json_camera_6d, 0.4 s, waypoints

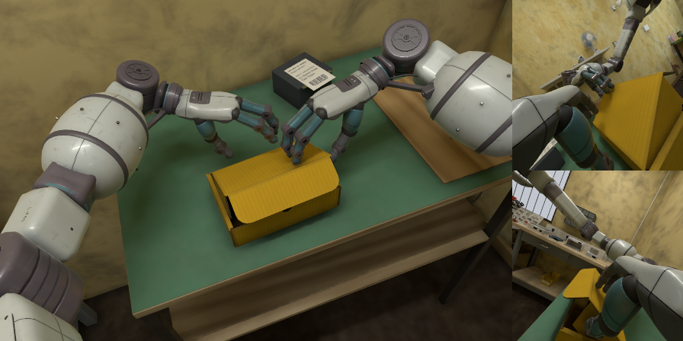R 115 -33 760, -28 81 51, -88 -1 -47, 68, tips 21 14 154, 30 103 155, 6 103 154. L -17 -59 839, 56 55 62, -82 31 48, 95, tips 21 0 153, 30 -116 155, 6 -115 155. Base. Camera 710, -10 -63 -77
{"right": {"position": [0.115, -0.033, 0.760], "rotation": [0.376, 0.584, -0.719, -0.882, -0.013, -0.472], "gripper": 0.068, "thumb": [0.021, 0.014, 0.154], "index": [0.030, 0.103, 0.155], "middle": [0.006, 0.103, 0.154]}, "left": {"position": [-0.017, -0.059, 0.839], "rotation": [-0.075, 0.778, -0.623, -0.823, 0.305, 0.480], "gripper": 0.095, "thumb": [0.021, 0.000, 0.153], "index": [0.030, -0.116, 0.155], "middle": [0.006, -0.115, 0.155]}, "base": [0.000, 0.000, 0.000]}

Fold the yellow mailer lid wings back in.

{"right": {"position": [0.114, -0.032, 0.761], "rotation": [0.376, 0.584, -0.720, -0.882, -0.013, -0.471], "gripper": 0.068, "thumb": [0.021, 0.014, 0.154], "index": [0.030, 0.103, 0.155], "middle": [0.006, 0.102, 0.154]}, "left": {"position": [0.006, -0.047, 0.851], "rotation": [-0.087, 0.775, -0.625, -0.829, 0.291, 0.477], "gripper": 0.095, "thumb": [0.022, -0.001, 0.153], "index": [0.030, -0.116, 0.155], "middle": [0.006, -0.115, 0.154]}, "base": [0.000, 0.000, 0.000]}
